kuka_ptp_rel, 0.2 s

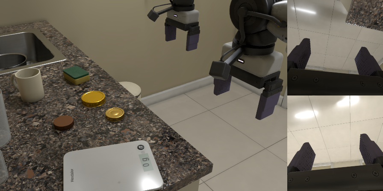R joints 16 102 -16 142 97 -81 48, 287 -380 1103, 0 0 -100, 0 -100 0, 94. L joints 91 17 -82 105 93 -98 88, 448 -2 1134, 0 0 -100, 0 -100 0, 94. Torso joints 391. Base. Camera 868 291 1425, -47 -72 -51, -84 55 -1

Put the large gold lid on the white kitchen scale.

R: PTP_REL {A1 0.07, A2 0.10, A3 -0.18, A4 0.15, A5 0.00, A6 0.14, A7 0.08}
L: PTP_REL {A1 -0.03, A2 0.07, A3 -0.01, A4 0.18, A5 0.03, A6 -0.01, A7 0.11}
SET_base({forward -0.7, left -26.3, turn_left 4.14})
